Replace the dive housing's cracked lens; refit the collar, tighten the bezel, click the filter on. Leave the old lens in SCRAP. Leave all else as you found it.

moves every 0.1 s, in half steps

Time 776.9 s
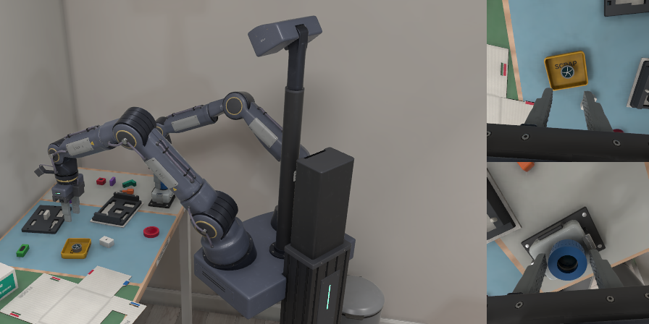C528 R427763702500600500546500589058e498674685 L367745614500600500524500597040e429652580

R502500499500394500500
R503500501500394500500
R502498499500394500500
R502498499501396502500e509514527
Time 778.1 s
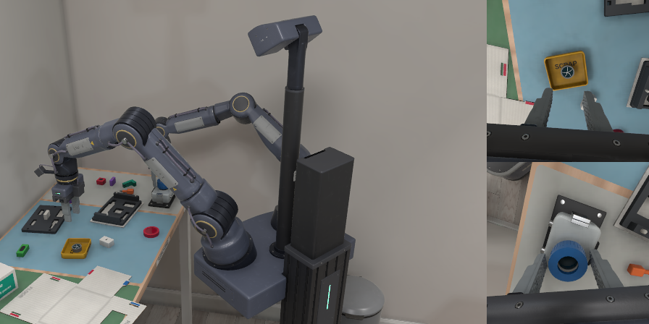C528 R427763702500600500406500465058e502681697 L367745614500600500524500597040e429651580

R503498501501398502500
R504500500500414500500
R504500498500438500481
R502498499500464500500
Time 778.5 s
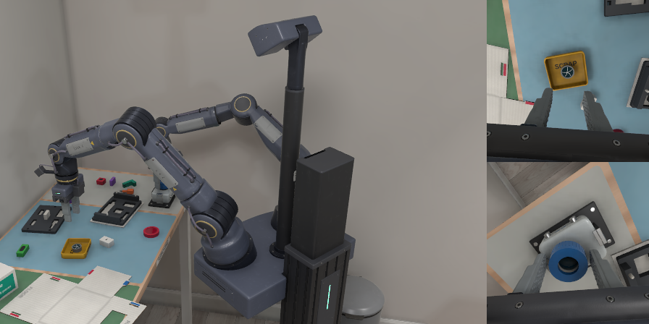C528 R427763702500600500445500416058e503683700 L367745614500600500524500597040e429651580

R502498499500482500500
R503498501500494500500
hold
hold
R503498501500500500491
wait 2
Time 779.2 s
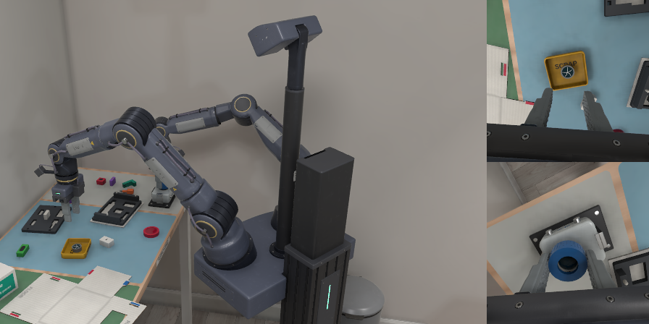C528 R427763702500600500453500412046e503684700 L367745614500600500524500597040e429651580

R502498499500528500500
R502498499500556500500
R502498499500580500500
R503500501500598500500e497496493
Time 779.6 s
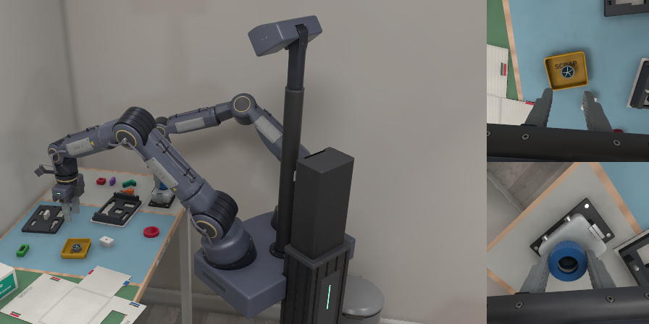C528 R427763702500600500424500435046e502682698 L367745614500600500524500597040e429651580

R503500501500606500500
R503500501500606500500
R503500501500608500500
R504498500500606500500
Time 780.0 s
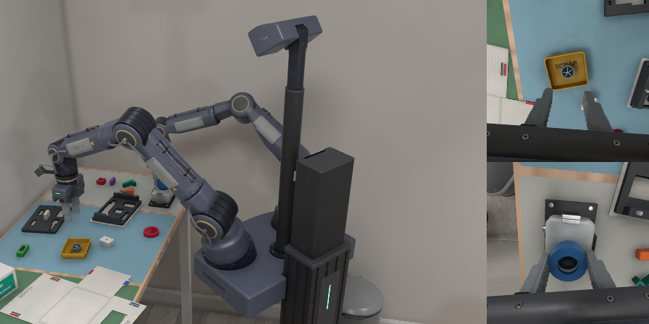C528 R427763702500600500400500509046e501680696 L367745614500600500524500597040e429651580

R504498500500606500500
R504500500500606500500
R504500500500608500500
R504500500500606500500
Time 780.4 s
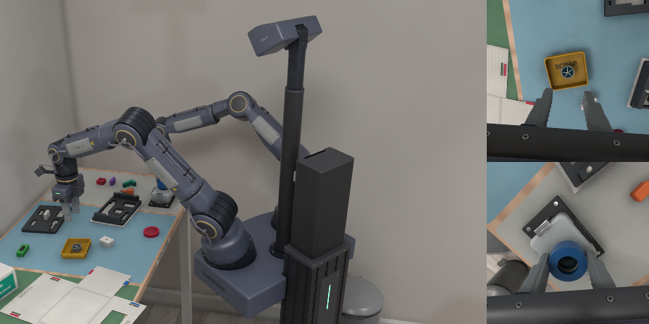C528 R427763702500600500437500578046e500677692 L367745614500600500524500597040e429651580

R504500500500608500500
R504498500500606500500
R504500500500608500500
R504500500500606500500
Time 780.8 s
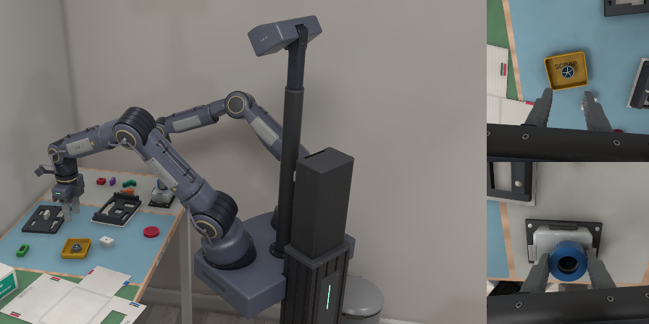C528 R427763702499600500512500599046e499675687 L367745614500600500524500597040e429651580

R504500500499608498500
R504500498499606498500
R504500498500606500500
R504498498500606500500
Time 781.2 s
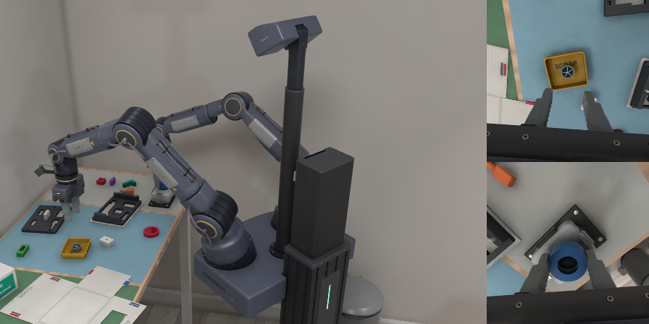C528 R427763702500600500581500559046e496673682 L367745614500600500524500597040e429651580

R504498498500604500500
R504500498500606500500
R504500498500608500500
R504500498500604500500
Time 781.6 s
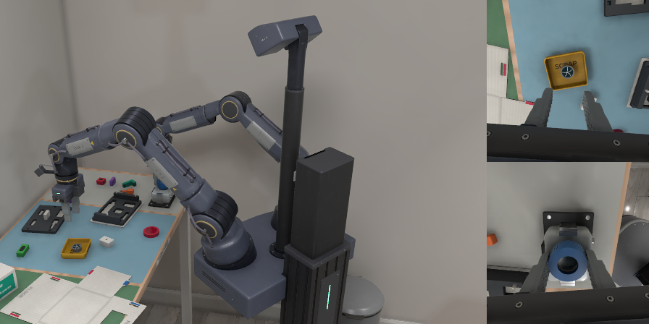C528 R427763702500600500599500484046e494672677 L367745614500600500524500597040e429651580

R504500498500606500500
R504498498500606500500e490504482
R504498498500606500500
R504498498500606500500
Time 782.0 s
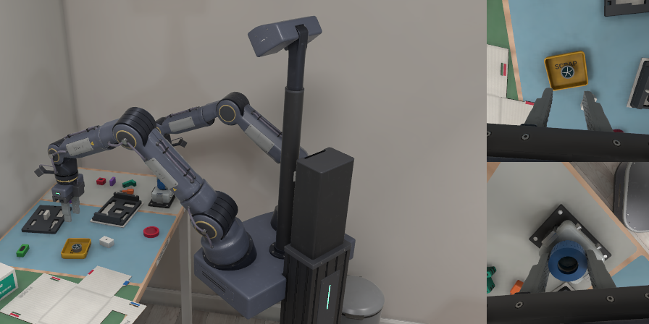C528 R427763702500600500556500417046e493672672 L367745614500600500524500597040e430652580

R504500498500604500500
R502500499500604500500
R502498499500584500500
R502498499500560500511
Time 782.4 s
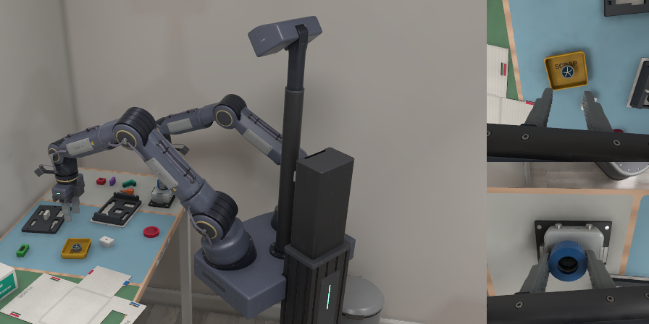C528 R427763702500600500488500401046e490673667 L367745614500600500524500597040e430652580

R502498499500538500500
R502498499500518500500
R502498499500506500500
R503498501500502500500
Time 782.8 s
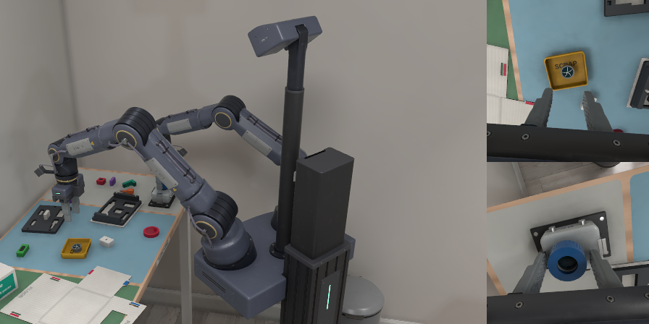C528 R427763702500600500469500405057e490673666 L367745614500600500524500597040e430652580

hold
hold
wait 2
R504500498500474500500
R504500498500444500500
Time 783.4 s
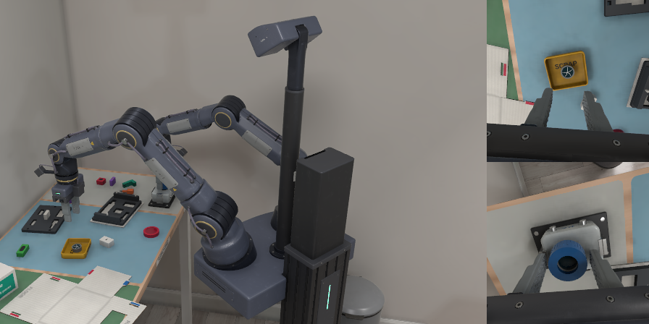C528 R427763702500600500476500403057e490673666 L367745614500600500524500597040e430652580

R503498501500418500500
R503498501500402500500
R502498499500394500500
R504498500500394500500
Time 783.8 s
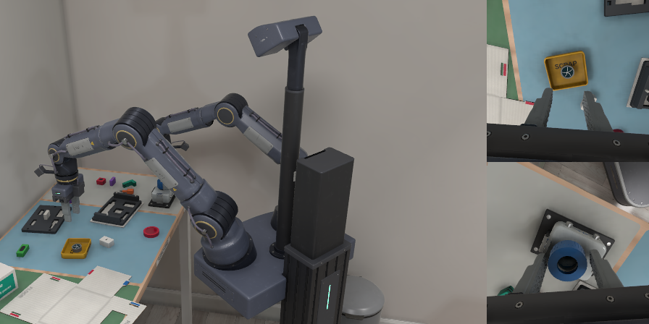C528 R427763702500600500544500410057e492672671 L367745614500600500524500597040e430652580

R503498501498394501500
R502498499498396501500
R502498499500394500500
R504500498500394500500
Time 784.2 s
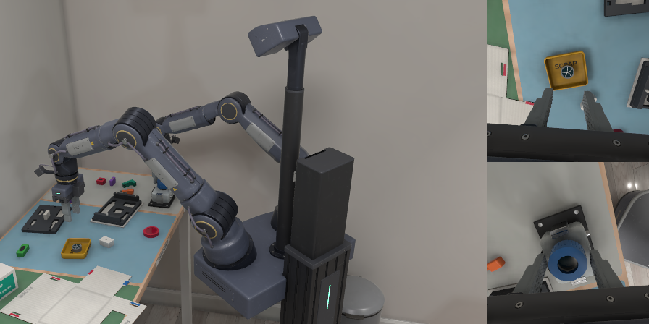C528 R427763702500600500595500470057e494672676 L367745614500600500524500597040e430652580

R504500498500396500500
R504498500500394500500
R503498501500392500500
R502498499500394500500
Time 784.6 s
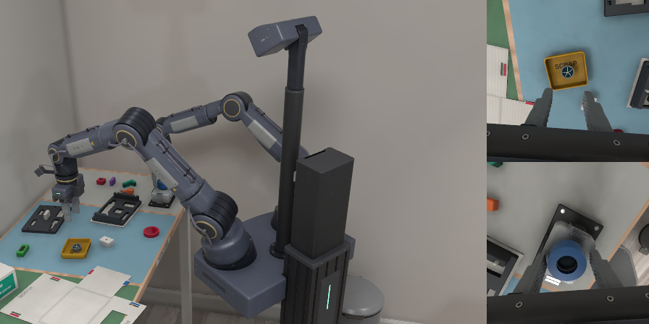C528 R427763702500600500588500547057e496673681 L367745614500600500524500597040e430652580

R502498499500394500500
R502498499500392500500
R503498501500392500500
R502498499498396501500
